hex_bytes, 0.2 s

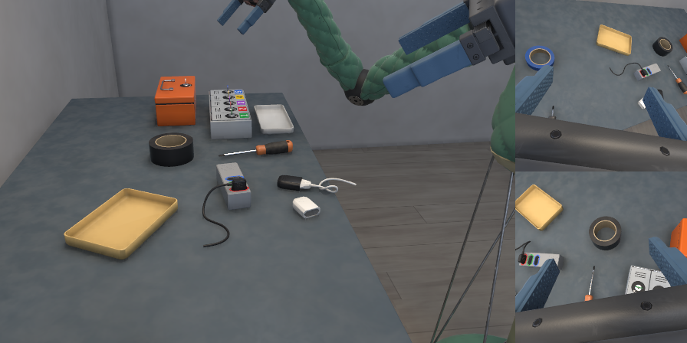R -63 195 1208, -64 69 -33, -48 -3 87, 107. L 152 111 470, -74 57 37, 36 -14 92, 107. Camera 528, 0 45 89, 100 0 0

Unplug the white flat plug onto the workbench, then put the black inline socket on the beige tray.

7A978182F84B7968FC1BF7F28AF9EB8237E67F40DF
